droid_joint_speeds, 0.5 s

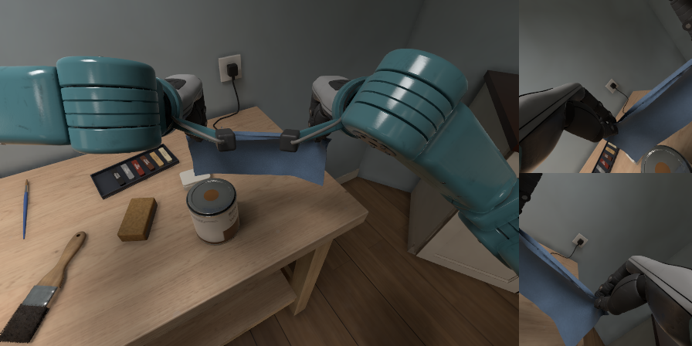R joints 68 23 -49 130 19 -113 59, 489 -100 281, 38 0 -92, 92 0 38, 0, tips 14 35 125, 21 47 124, 5 46 125. L joints 104 36 -86 131 41 -96 90, 488 103 284, 39 1 -92, -92 0 -39, 0, tips 16 -34 125, 22 -48 125, 4 -46 125. Torso joints 347. Base. Head 0 45. Camera 137 -2 526, 71 0 -71, 0 -100 0

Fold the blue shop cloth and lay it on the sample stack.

[0.00, 0.00, 0.00, 0.00, 0.00, 0.00, 0.00, 1.00, 0.000, 0.000, 0.000, 0.000, 0.000, 0.000, 0.000, 0.000, 0.000, 0.00, -0.01, 0.00, 0.00, 0.00, 0.00, 0.00, 1.00, 0.000, 0.000, 0.000, 0.000, 0.000, 0.000, 0.000, 0.000, 0.000, 0.000, -0.063, 0.117, 0.059, 0.00, 0.00]
